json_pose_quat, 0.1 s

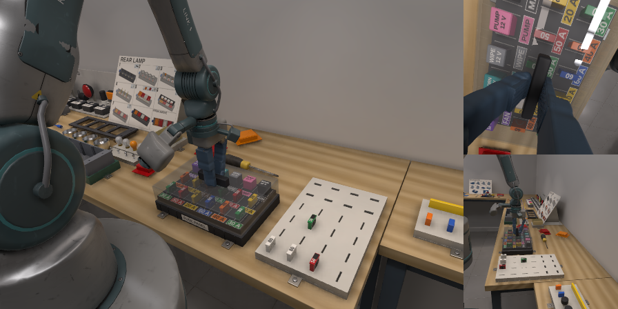R 439 -79 69, 0 1 -100, -93 37 1, 15. Base. Camera -175 -318 504, 84 24 -49, 23 -97 -9
{"arm": {"position": [0.439, -0.079, 0.069], "rotation": [0.000, 0.561, -0.828, -0.004], "gripper": 0.015}, "base": [0.000, 0.000, 0.000]}

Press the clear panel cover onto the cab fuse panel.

{"arm": {"position": [0.439, -0.080, 0.072], "rotation": [0.001, 0.560, -0.828, -0.004], "gripper": 0.031}}
